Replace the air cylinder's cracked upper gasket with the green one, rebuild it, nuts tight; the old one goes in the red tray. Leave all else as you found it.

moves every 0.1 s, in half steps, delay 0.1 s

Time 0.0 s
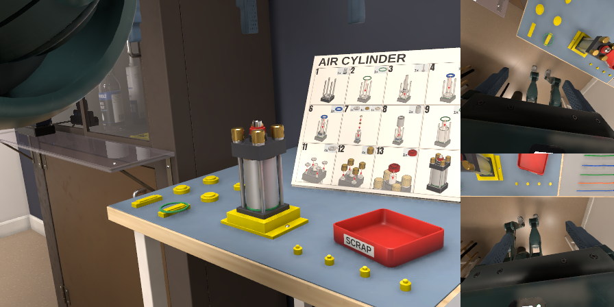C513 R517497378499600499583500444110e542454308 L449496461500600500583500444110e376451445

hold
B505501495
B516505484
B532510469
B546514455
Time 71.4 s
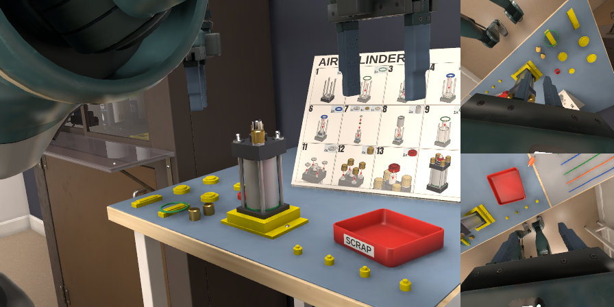C513 R539517381500600500548500412082e548462306 L485526456500600501525500597027e418463489

L529494498499608502500e528510497
L529498498500606500500e526510496
L528500497500606500500e524510495
L527500499500608500500
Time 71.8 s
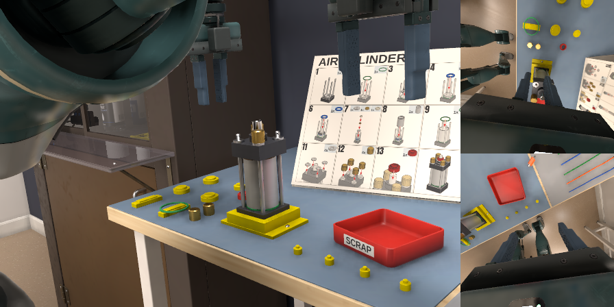C513 R539517381500600500548500412082e548461306 L491525456500600500586500552027e423465488

L527500499500608500500
L529500499500608500500
L528500497500608500500
L529500498500606500500
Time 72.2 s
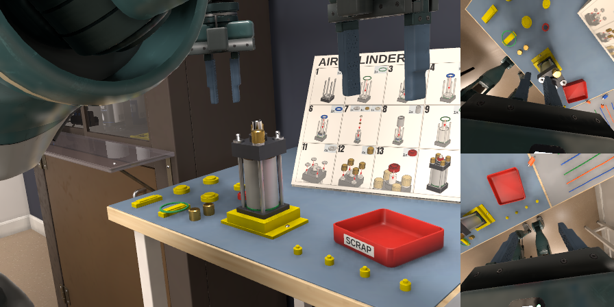C513 R539517381500600500548500412082e548462306 L497525455500600500597500478027e429468487

L529500498500606500500e526504490
L528500497499606502500
L528500497500608500500
L528502497500608500500
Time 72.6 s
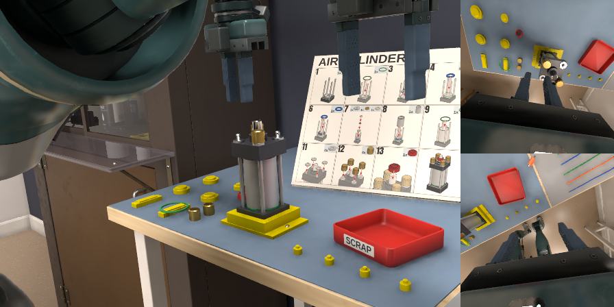C513 R539517381500600500548500412082e548462306 L503525455500600500555500417027e434470485

L527506499500602500500
L520524498500578500500
L513540499500550500500
L506544501500524500500
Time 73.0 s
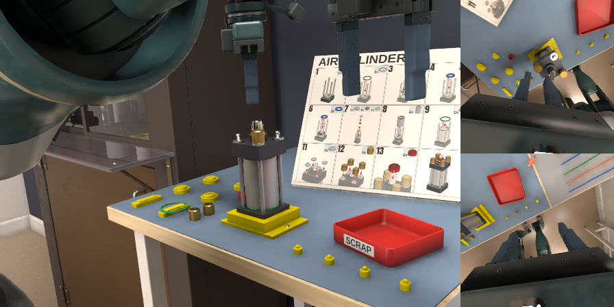C513 R539517381500600500548500412082e548462306 L508526454500600500489500401027e439474484

L502538501
L500532500
L500526500500500500500
L500516500
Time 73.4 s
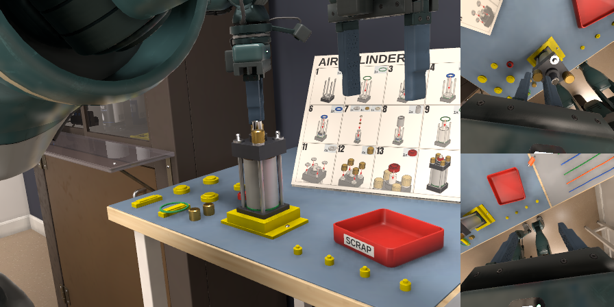C513 R539517381500600500548500412082e548462306 L509535454500600500479500402027e440478484

L500506500500500500474
hold
hold
hold
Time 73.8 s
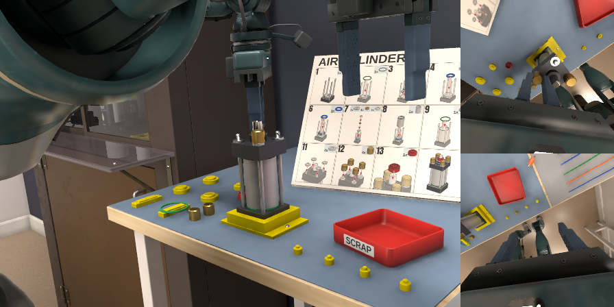C513 R539517381500600500548500412082e548462306 L509537454500600499478499402021e440479484

hold
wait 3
L499500502501454498500
L500500500503408499500e501488498
L500498500502386501500
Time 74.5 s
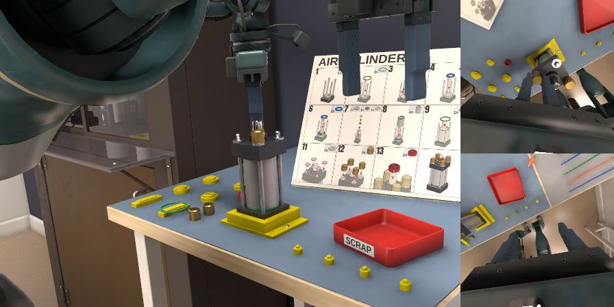C513 R539517381500600500548500412082e548462306 L509537454500600500499500400020e440479484

L500498500500384500500
L500498500500384500500
L500498500500384500500
L500498500500384500500
